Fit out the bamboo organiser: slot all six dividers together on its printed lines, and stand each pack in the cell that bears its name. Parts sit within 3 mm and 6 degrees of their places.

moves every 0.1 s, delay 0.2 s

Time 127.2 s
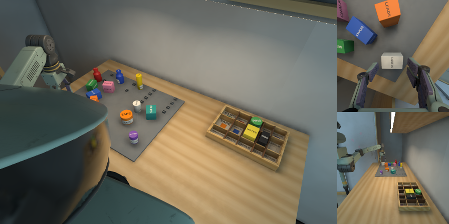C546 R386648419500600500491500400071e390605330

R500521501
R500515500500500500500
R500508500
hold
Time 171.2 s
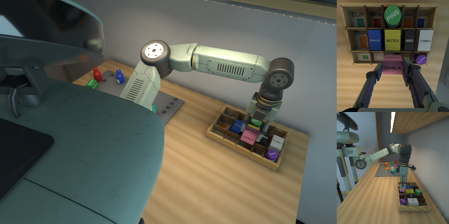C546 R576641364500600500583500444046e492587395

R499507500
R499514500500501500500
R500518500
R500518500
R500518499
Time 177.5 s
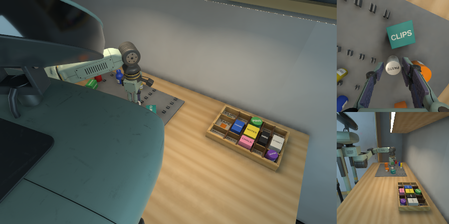C546 R465655416500600500479500402046e387605372

hold
hold
hold
hold
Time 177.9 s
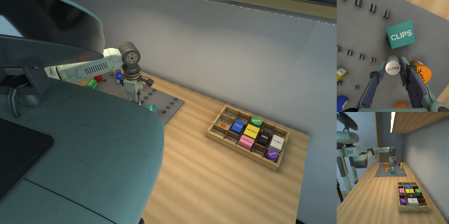C546 R465655416500600500479500402034e387605372

R500500500500500500490
hold
hold
hold
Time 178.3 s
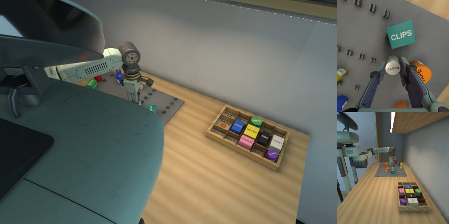C546 R465655416500600500479500402034e387605372

hold
R500490500
R501478500
R502463499500501500500
R504455499500502500500
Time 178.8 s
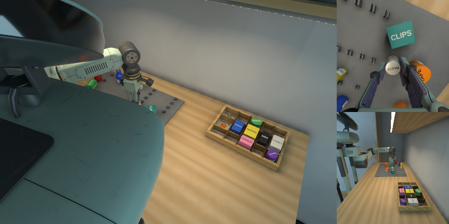C546 R464654416500600500479500402033e387605372

R515460496500505500500
R528469492500509500500
R540485488500512500500
R549496486500515500500
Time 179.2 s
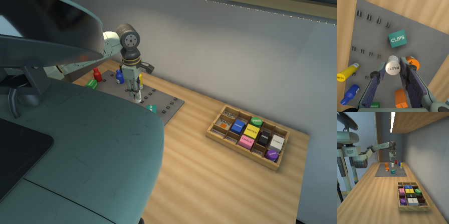C546 R467637415500600500475500403033e390596373

R554501484500517500500
R553502483500517500500
R552502481500518499500
R552502479500518499500
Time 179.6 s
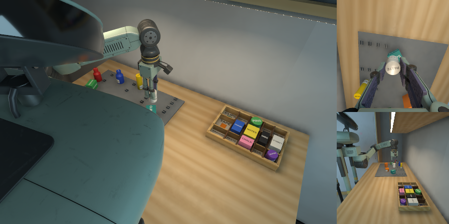C546 R487633409499600500455500411033e403592383

R551502479500517499500
R551502478500517500500
R550502477500517500500
R549502476500517499500
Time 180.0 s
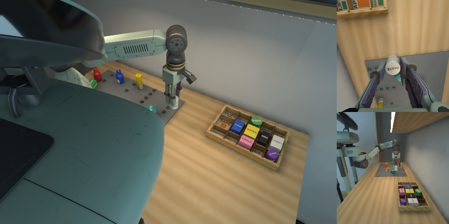C546 R509634400500600500433500425033e421589394

R549501476500517499500
R550502476499517499500
R550502476500517499500
R550502475500517499500
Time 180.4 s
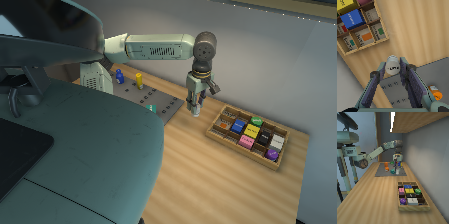C546 R530635389499600500417500445033e442588401

R547502477500516499500
R544502479500515499500
R537503483500513499500
R528505487500510499500
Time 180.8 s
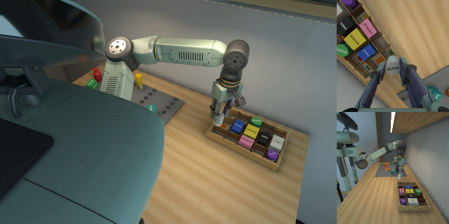C546 R551636378499600500406499467033e465588402

R517508492500506499500
R507510497
R502507499500501500500
hold
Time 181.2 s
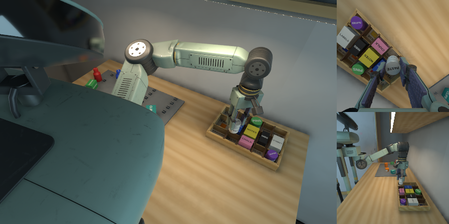C546 R563638372500600500402500481033e479589401

R500500500500500500500
hold
hold
R500507500
R500515500
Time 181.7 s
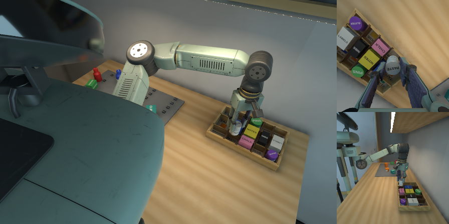C546 R564640371500600500402500482033e479590401

R500519500
R500519500
R500519500
R499518500
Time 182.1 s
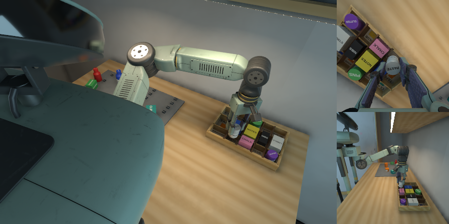C546 R564645371500600500402500482033e479593402

R500515500
R500512500
R500509500
R500505500
